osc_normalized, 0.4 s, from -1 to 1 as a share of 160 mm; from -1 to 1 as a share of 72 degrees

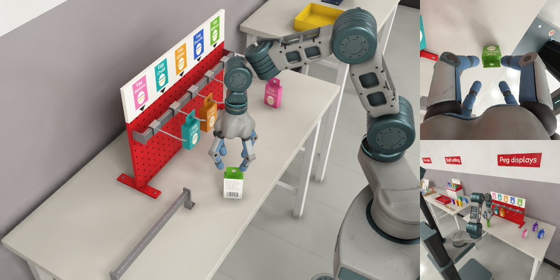R 512 24 152, -5 13 -99, -92 39 9, 66, tips 0 -43 157, 43 0 157, 0 43 157, -42 0 158. Base. Camera 95 866 1073, 37 -64 -67, -87 -50 0

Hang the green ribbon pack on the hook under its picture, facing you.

[-0.017, -0.003, -0.025, 0.000, 0.001, 0.038, 0.17, 0.000, 0.000, 0.000, 0.000, 0.000, 0.000, 0.000, 0.000, 0.000, 0.000, 0.000, 0.000, 0.000, 0.000, 0.000]
